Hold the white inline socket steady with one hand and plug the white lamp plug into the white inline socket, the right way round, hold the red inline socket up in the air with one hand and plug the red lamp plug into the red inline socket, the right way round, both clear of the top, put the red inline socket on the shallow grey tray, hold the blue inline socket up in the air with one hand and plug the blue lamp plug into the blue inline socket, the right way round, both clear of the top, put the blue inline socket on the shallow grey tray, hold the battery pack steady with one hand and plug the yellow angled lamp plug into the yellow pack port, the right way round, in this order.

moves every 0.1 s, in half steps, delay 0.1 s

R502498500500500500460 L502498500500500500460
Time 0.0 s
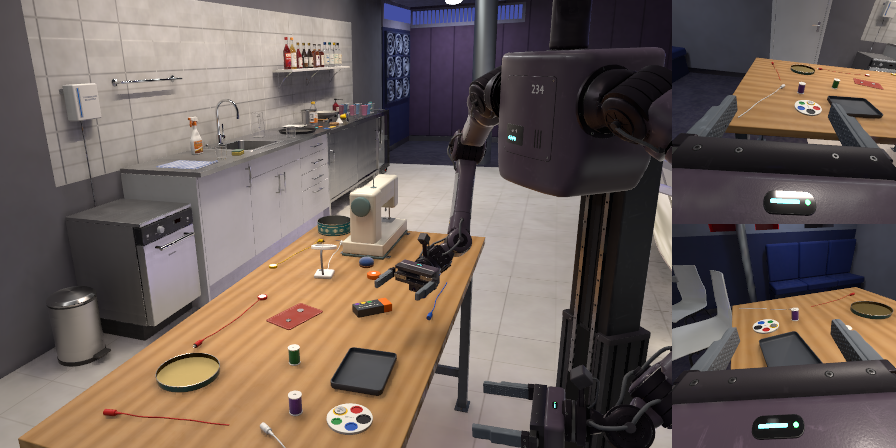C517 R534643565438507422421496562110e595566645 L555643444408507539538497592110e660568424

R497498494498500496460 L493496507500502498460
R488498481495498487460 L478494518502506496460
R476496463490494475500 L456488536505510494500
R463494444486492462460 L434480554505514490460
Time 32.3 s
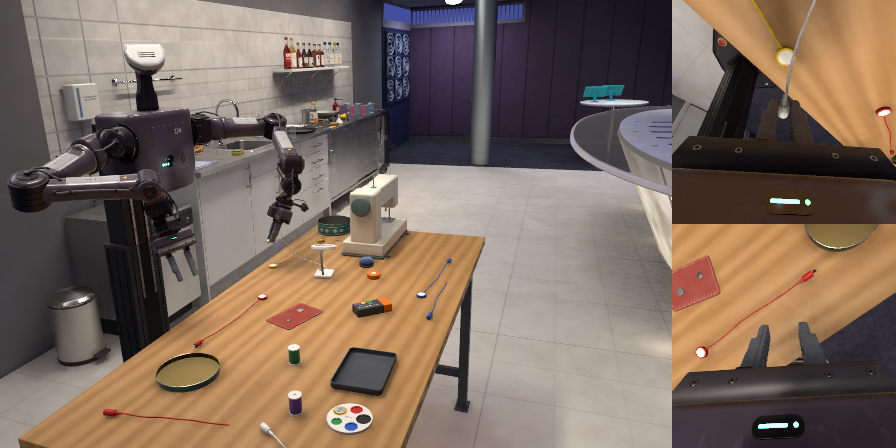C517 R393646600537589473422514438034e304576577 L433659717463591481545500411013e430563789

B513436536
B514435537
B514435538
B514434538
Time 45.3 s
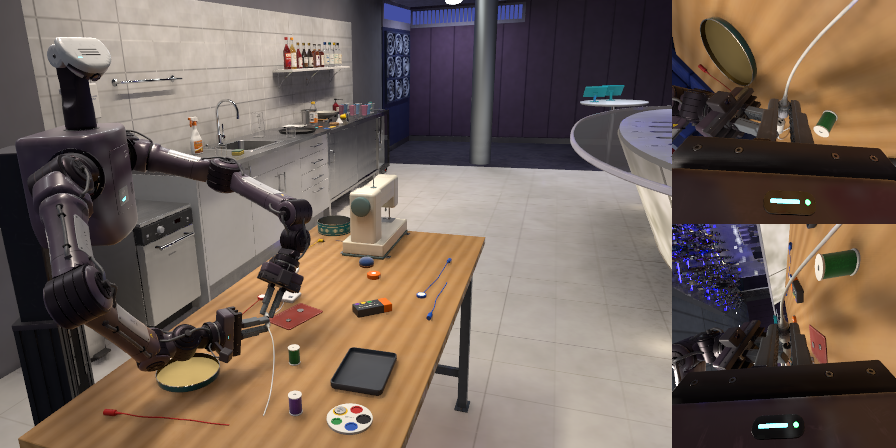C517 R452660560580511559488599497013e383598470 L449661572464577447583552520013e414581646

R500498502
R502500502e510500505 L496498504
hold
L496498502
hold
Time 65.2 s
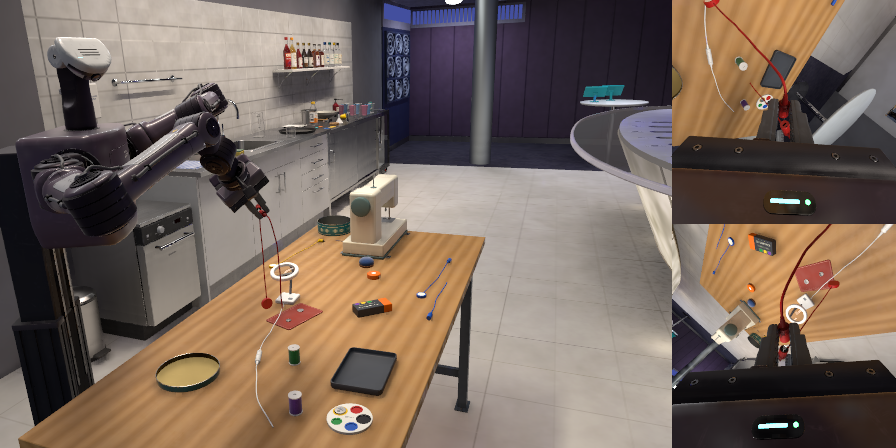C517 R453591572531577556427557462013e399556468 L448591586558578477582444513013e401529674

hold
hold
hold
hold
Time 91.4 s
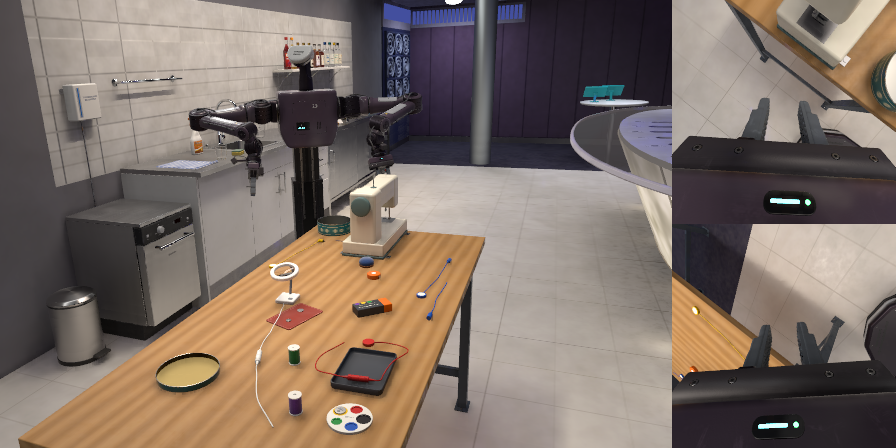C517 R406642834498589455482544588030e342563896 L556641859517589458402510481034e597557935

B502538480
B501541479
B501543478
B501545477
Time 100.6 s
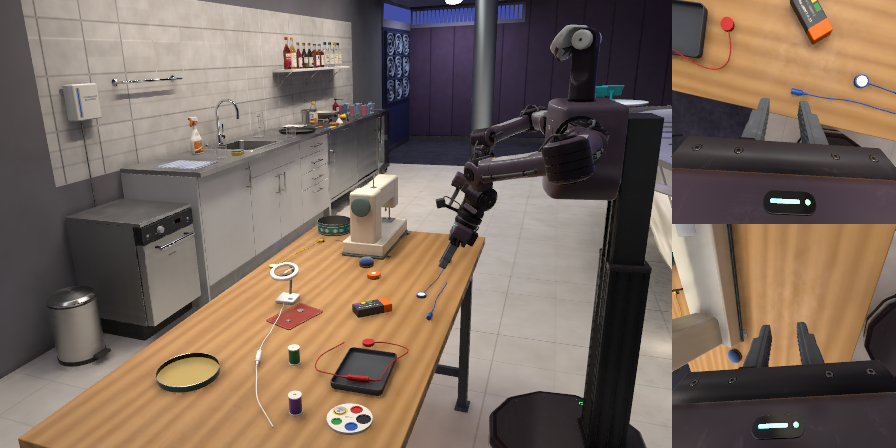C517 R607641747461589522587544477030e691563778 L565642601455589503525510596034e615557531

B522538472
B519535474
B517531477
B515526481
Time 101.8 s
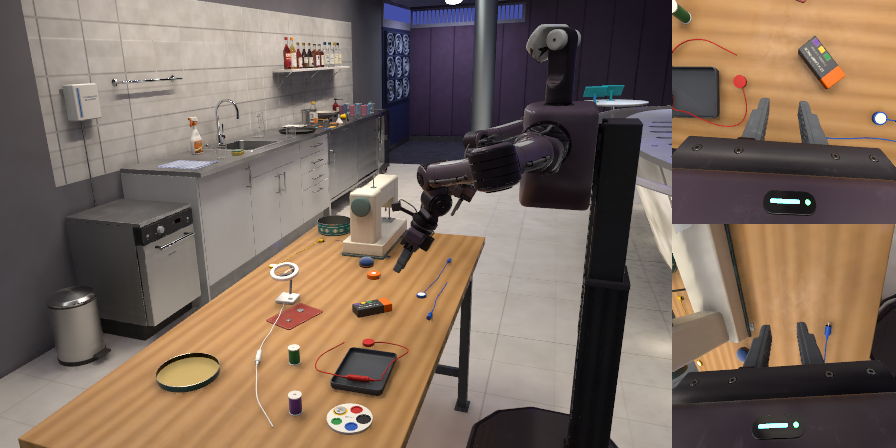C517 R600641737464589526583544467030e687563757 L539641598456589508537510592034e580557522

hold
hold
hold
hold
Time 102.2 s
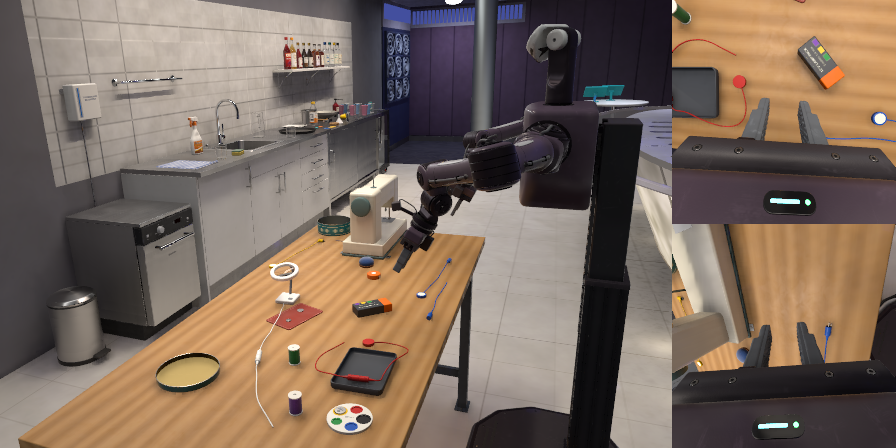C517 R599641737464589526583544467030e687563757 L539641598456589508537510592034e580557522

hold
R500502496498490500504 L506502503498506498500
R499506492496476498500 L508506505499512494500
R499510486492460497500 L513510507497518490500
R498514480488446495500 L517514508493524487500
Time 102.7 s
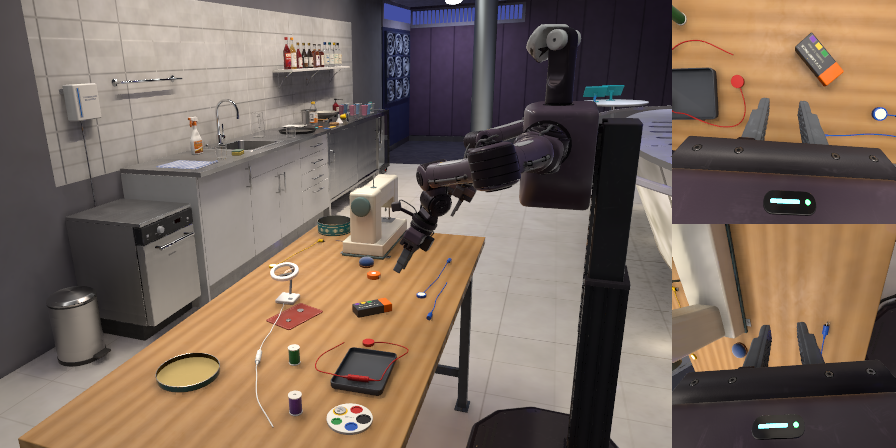C517 R599643736462590519588542477034e691562756 L540642599459591510544510589034e580557522

R498516478489442493500 L521516512493528485500
R498516476489440493500 L521518514493530485500
R499518474491440491500 L521518512491530485500
R499518474493440491500 L523518512489528485500
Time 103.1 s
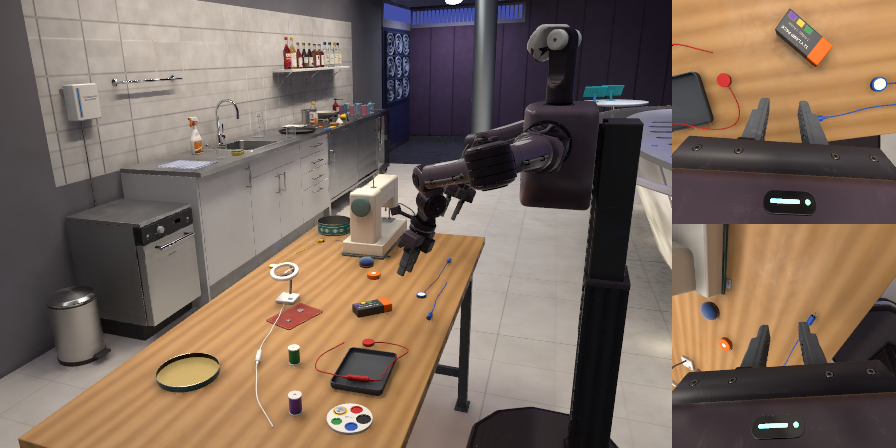C517 R598647731464593494592536515034e691563756 L544647602472595512563509577034e576556525

R501518474493440489500 L525518515489528487500
R503518474493440487500 L525520513489528487500
R502518476495440487500 L525520513489528489500
R502518476497440488500e429512505 L523518512487528489500e463490547
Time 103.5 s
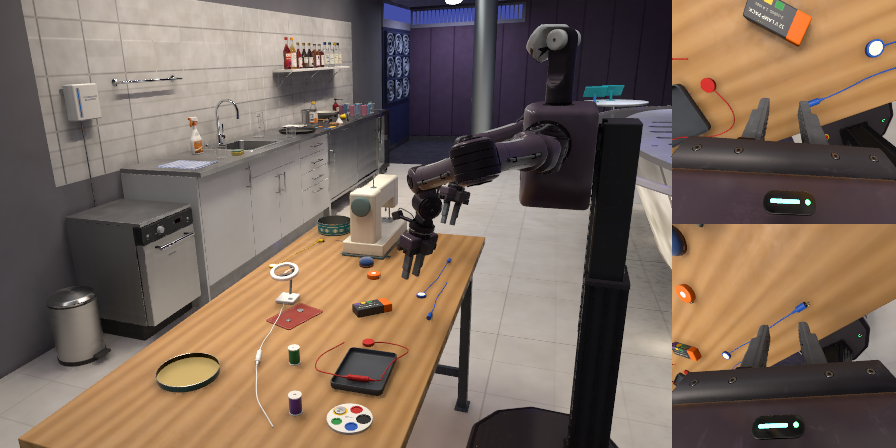C517 R598651725480595476579530554034e680566758 L549651605484598508579507561034e569555532

R504520476499440488500e421510502 L525518513487528489500e463488549
R502520478501440488500 L523518512487528491500
R504520478503440486500e410504493 L525520513487530491500
R504520480505440486500e405488488 L523520512485530492500
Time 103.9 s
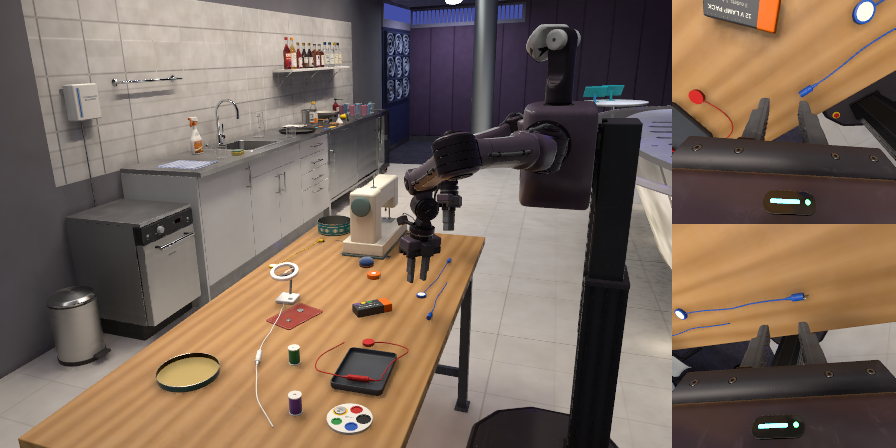C517 R598656720502596471548525584034e663568758 L554656608493600500591506541034e562554543

R502518482505440488500e403474482 L523520510485528492500
R502518484507440489500e402468474 L521520510485528492500
R503520486509440491500e403460468 L521520510484528494500
R503520488509440491500e407466461 L519520508484528496500
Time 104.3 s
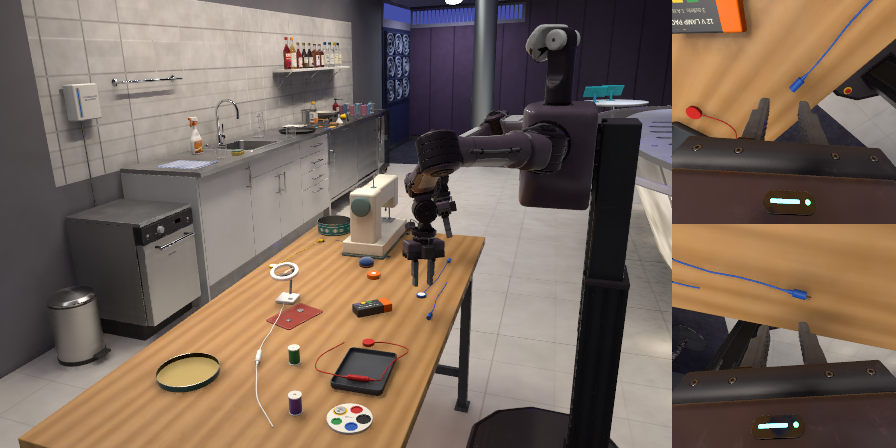C517 R598661717523596482506517598034e642561753 L559660611498599489598504518034e556554557

R501518492511442493500e422484460 L518518506484528496500
R501520492511442493500e428496459 L516518506484528498500
R501520494513440495500 L516520506484528498500
R500520496513440495500 L514520505484528498500
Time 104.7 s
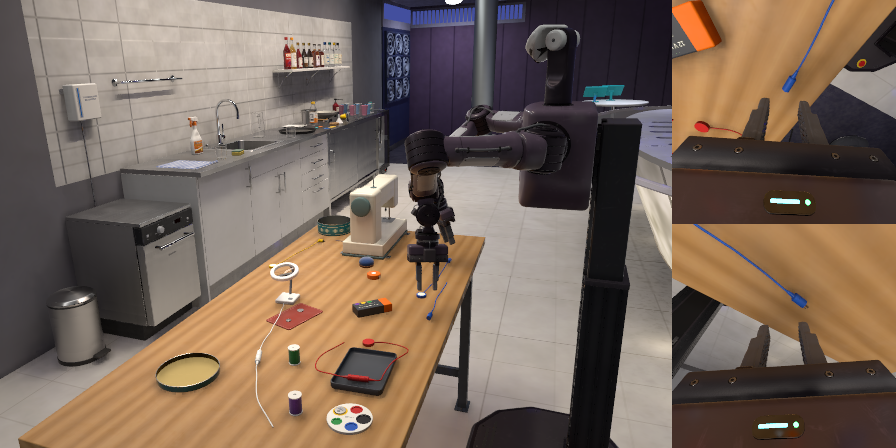C517 R598665715532595502462511592034e627558744 L562665612496597477600503496034e552556571

R498520498512440497500 L510518501484528500500
R496518498514442499500 L510520501484530502500
R498522500514444501500 L508524499484528502500
R500524502510450501500 L504524496486524503500
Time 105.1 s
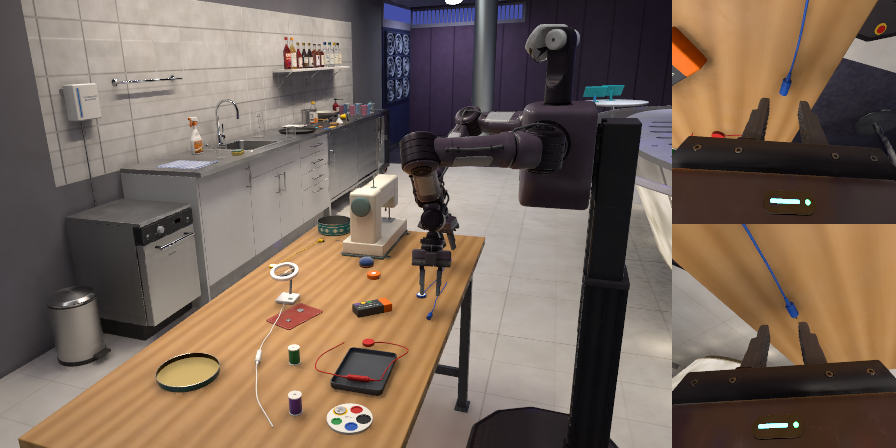C517 R597670715528592526425503566034e617559736 L564670613490594466596501473034e551560584

R500522502508464501500 L502522496490516501500
R502516502506478501500 L500516496494510501500
R502508502502490500500 L502508496
L502502498
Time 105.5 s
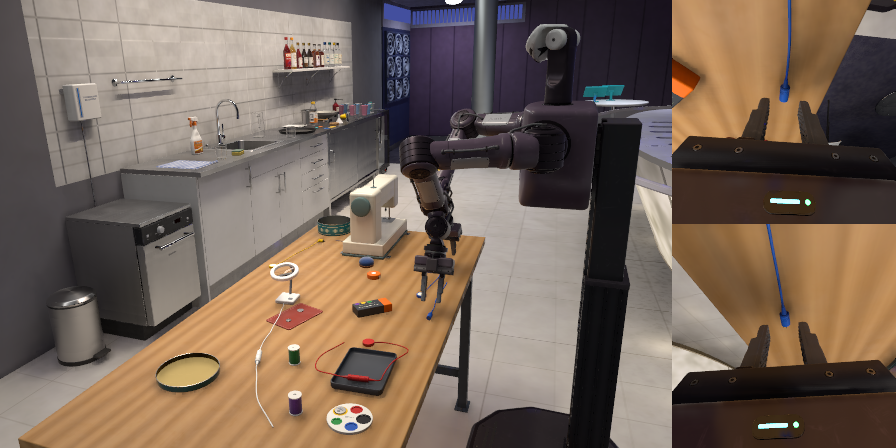C517 R597675716520591537411501546034e614561733 L564675612485591461593500463034e552563590

R502498498500500502500
R502498498
hold
hold
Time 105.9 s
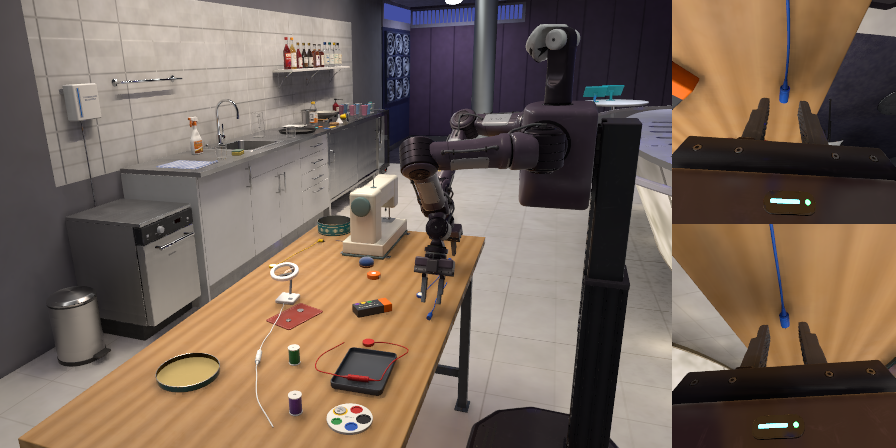C517 R597675716519591537411500546034e615561733 L564675612485591461593500463034e552563590

hold
R500500500
hold
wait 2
R505514507500500500494 L499516494500500500494
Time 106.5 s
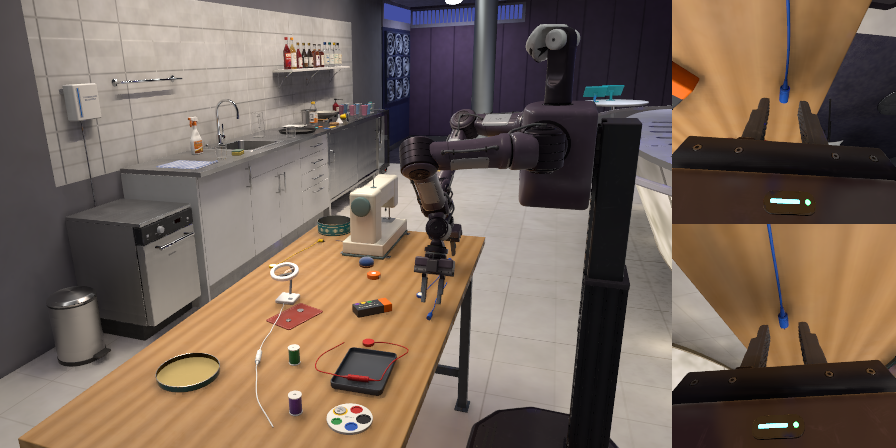C517 R597675716519591537411500546034e614561733 L564675612485591461593500463034e552563590

R509530513 L497532490
R511534513 L497536488
R509528511500498500500 L497528490
R505518507 L499518490
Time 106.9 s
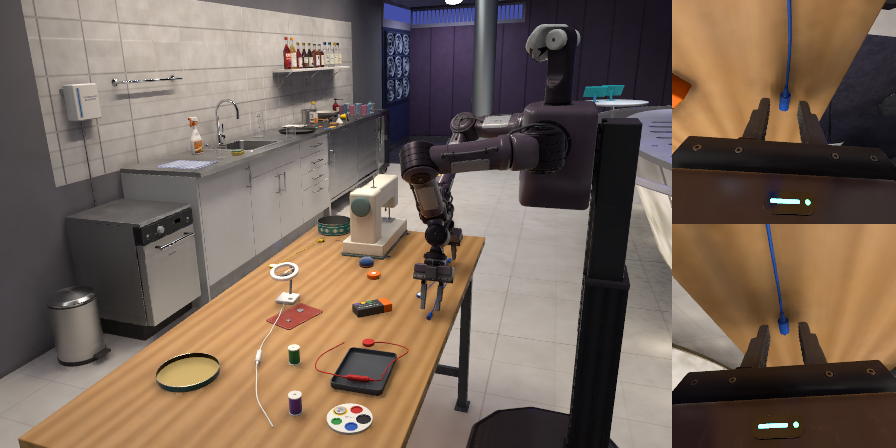C517 R598681718519591537411500546033e615565733 L563681610485591461593500463028e552567589

R506510505 L501510494
L502504496
R502500500 L502502498
L502500500500498500500
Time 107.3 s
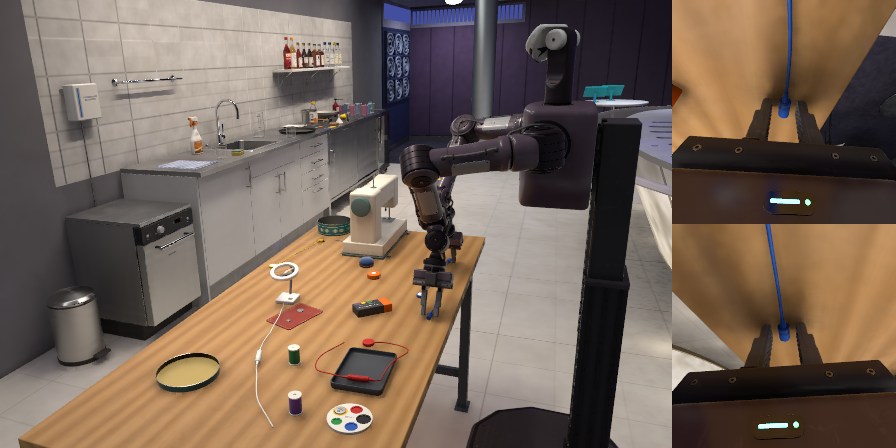C517 R599683719519591537411500545028e615566733 L563683609485591461593500463028e552568589

R502500498500500500472 L502498500500498500472
hold
R502500500 L500500498
hold
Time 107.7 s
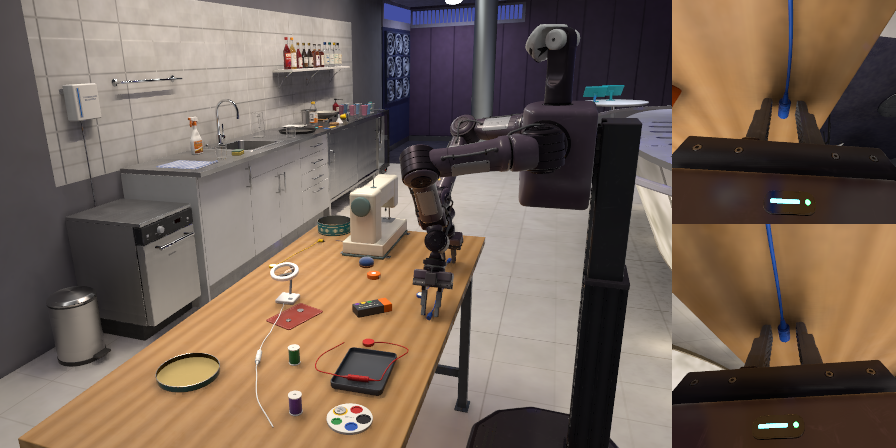C517 R599684719519591537411500545028e615566733 L563684609485591461593500464028e552568589

hold
hold
hold
hold
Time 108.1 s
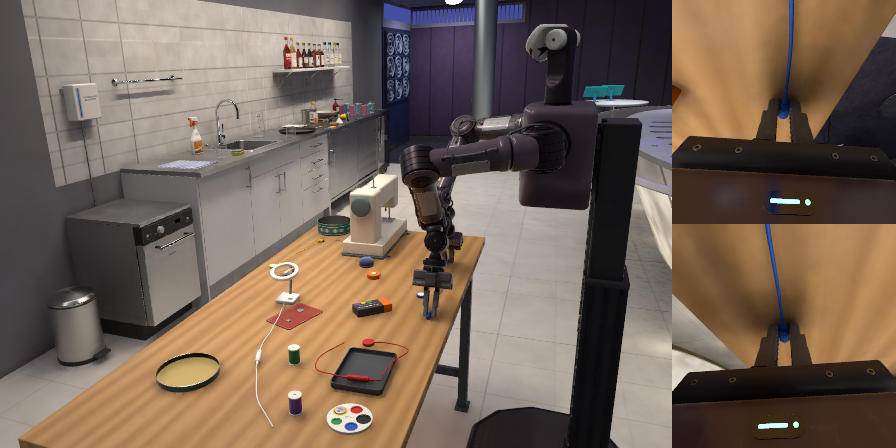C517 R599684719519591537411500545013e615566733 L563684609485591461593500464013e552568589

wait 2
R501486494500506500500 L502486502500496500500
R499472488500514500500 L502472504500488500500
R496462481498528498500 L503462506500472498500
R494456475498542498500 L505458509500458496500
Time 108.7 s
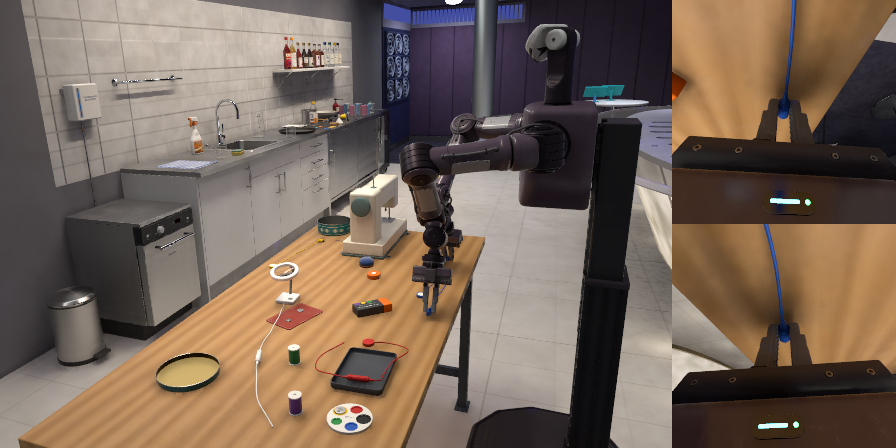C517 R598679717523591534417501555013e615564734 L563679610490591460597499474013e552566587

R495460471498550496500e491480491 L505460511500450496500e499474494
R495466467496554496500e487480487 L505464513500446496500e496470504
R492468463496558498500e491480489 L504468517501446494500e498470498
R490470461496558498500e493482491 L506470519501444494500e499478494
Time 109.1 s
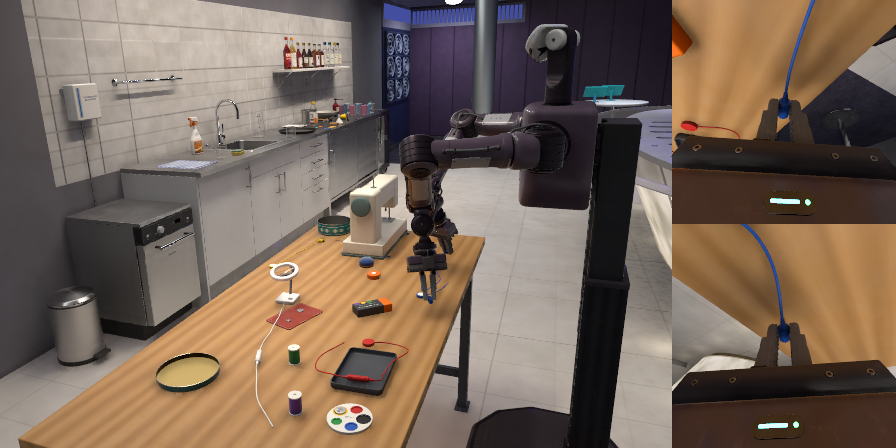C517 R596671710537591519446504584013e614559732 L564671613510591460599496514013e552560585

R488472459494556497500 L506472521502444496500
R484474456494556499500 L504474522502444496500
R484476454496556500500e501494506 L504474522502444496500
R482476454496558500500e503492508 L503476526504446496500
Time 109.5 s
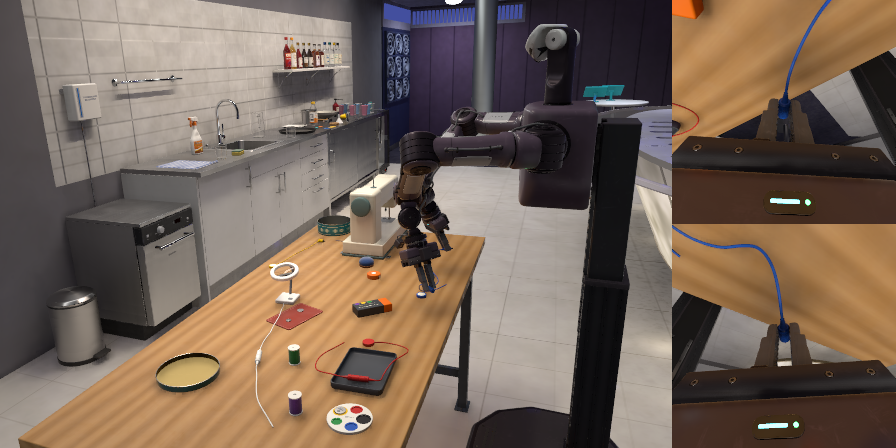C517 R593665700542591498488508599013e615558733 L564665618528591470583493555013e551558579

R481476452496558502500e512504517 L503478528504446496500
R481478450496556502500 L501478528504444498500
R481480452496556502500 L501478530504444498500
R479482450494556501500 L501480530504446498500
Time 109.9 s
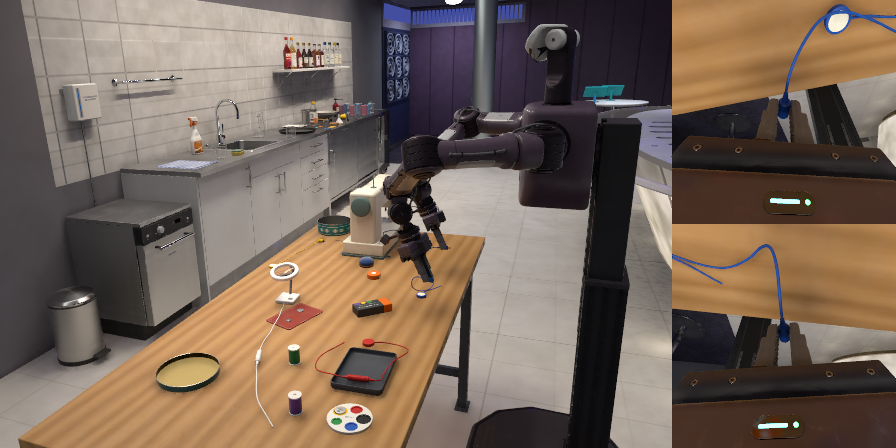C517 R587660690535591478531511594013e619560738 L564660625539591488552489585013e552560570

R477484449496558504500 L501482530504446498500
R477484451496558504500 L501484530506444499500e508508459
R477484453496556504500 L501484530506444501500
R477486453498556504500 L501484530504444500500
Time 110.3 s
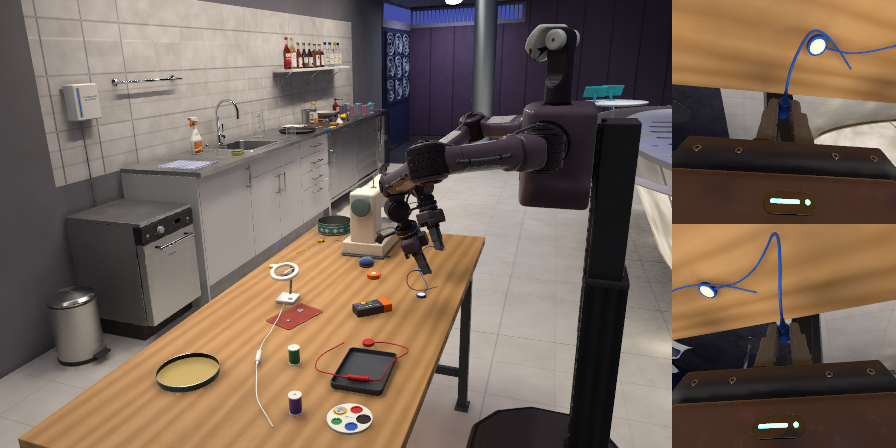C517 R581657679520591462568515571013e626565743 L564656632540591509512485598013e554562560

R478488456498558504500 L501488530504444500500
R478488460497558506500 L499490530506444503500
R478490462497556506500 L499490530506444503500
R478490464498556504500 L499490528504444502500
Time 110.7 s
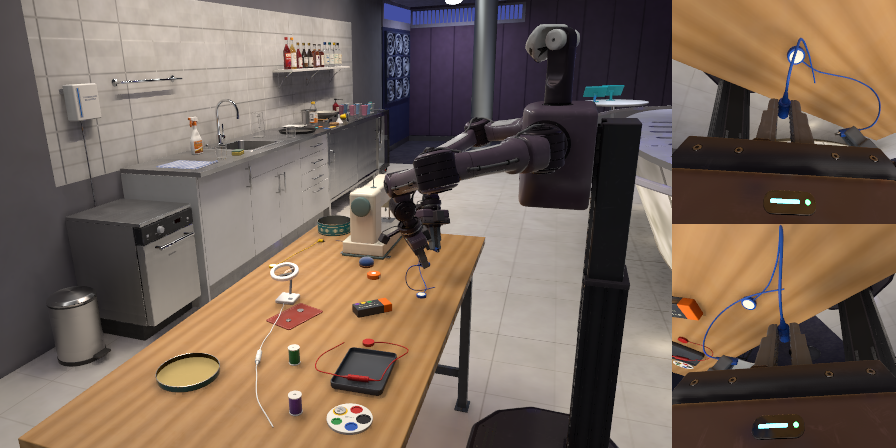C517 R576654669498590457592518535013e631570746 L564654639531591528469482593013e558565551

R479492466500558504500 L500492524504446502500
R481494470499558506500 L502494524504446502500
R484496474499556506500 L502496522504444504500
R486496479502554504500 L502496520504446504500
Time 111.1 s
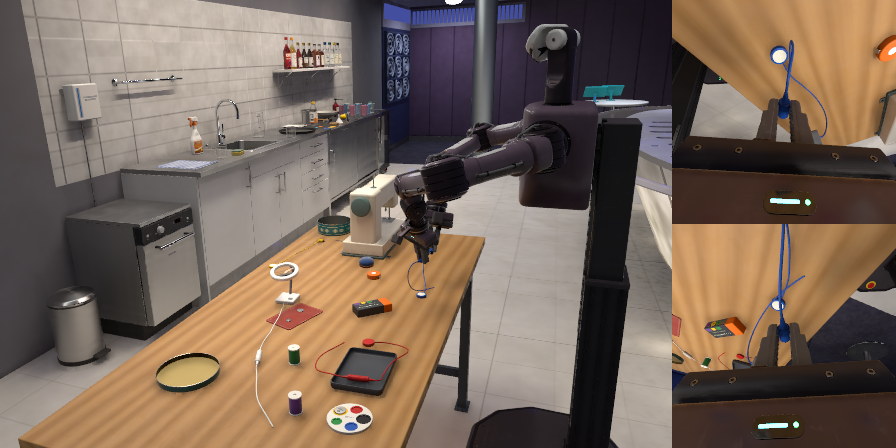C517 R571653663477590462597522492013e633575746 L563653644514591540434479572013e561569545

R492498483502542504500 L503496514502458502500
R495498489500528504500 L503498508502474502500
R498498496500514502500 L503500506502488502500
L502498502
